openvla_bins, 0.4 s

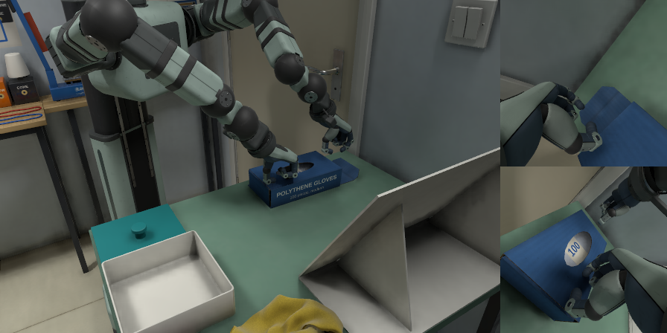R 73 36 890, 5 87 49, 90 -25 36, 14, tips 14 21 90, 14 58 92, 6 36 62, -8 34 56. L 223 -35 984, -6 89 45, -89 15 -43, 14, tips 14 -21 91, 14 -59 92, 5 -36 62, -8 -34 56. Base. Camera 516, -4 -87 -48

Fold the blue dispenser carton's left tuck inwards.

128 128 128 128 128 128 51 128 128 128 128 128 127 128 128 128 128 128 128 151 118 136 118 119 145 46 128 128 128 128 128 128 128 128 128 128 128 128 128 128 128
